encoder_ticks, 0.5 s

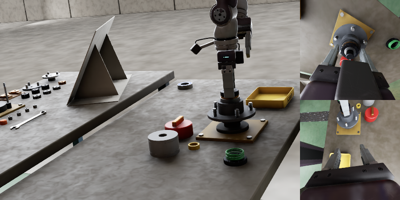R joints 5 29 29 107 66 44 21, 387 -77 187, -3 64 -77, 100 4 0, 60. L joints -6 26 34 108 -1 12 -166, 377 156 129, 1 0 -100, -13 99 0, 68. Torso joints 777. Base. Camera 115 1550 520, 33 -90 -27, -94 -31 -12
2110,2379,2382,3263,2800,2549,2291,60,1979,2349,2434,3274,2038,2179,162,68,777,0,0,2048

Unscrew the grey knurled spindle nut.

2110,2380,2382,3262,2799,2549,2292,60,1983,2349,2434,3273,2056,2179,174,40,777,0,0,2048
